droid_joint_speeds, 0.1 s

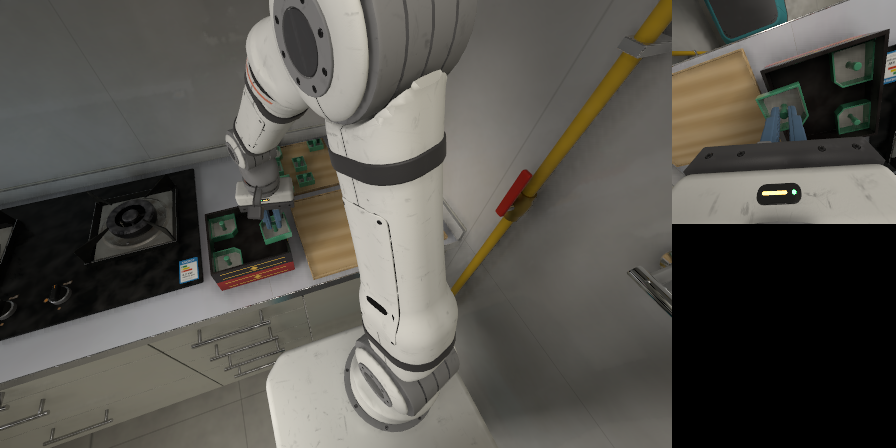R joints -19 13 127 0 40 31, 436 127 134, 0 0 -100, 20 98 0, 11. Torso joints 485. Base. Camera -6 126 688, 57 -19 -80, -32 -95 0

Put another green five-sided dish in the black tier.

[-0.16, -0.04, 0.12, 0.03, -0.11, 0.24, 0.94, 0.000, 0.000, 0.000, 0.00]
